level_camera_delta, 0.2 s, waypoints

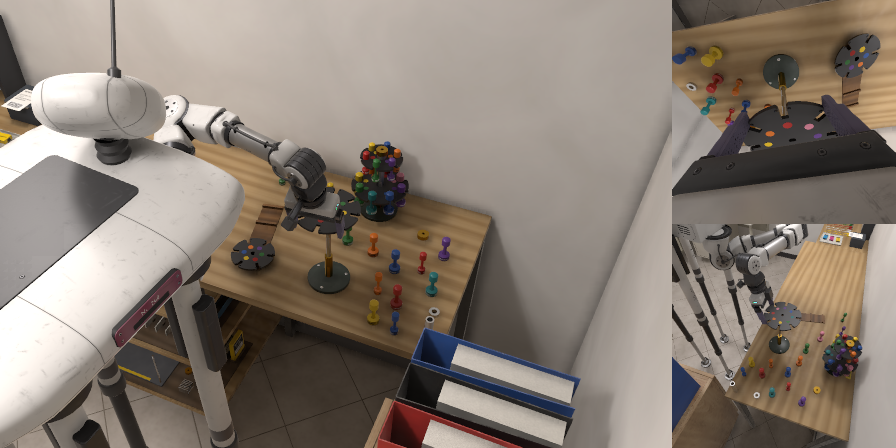R -41 1027 1102, 8 96 26, -95 0 32, 100. Base. Camera 1256, 0 68 73, 100 0 0

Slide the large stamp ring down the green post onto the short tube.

R499503491498508500490 B500500500
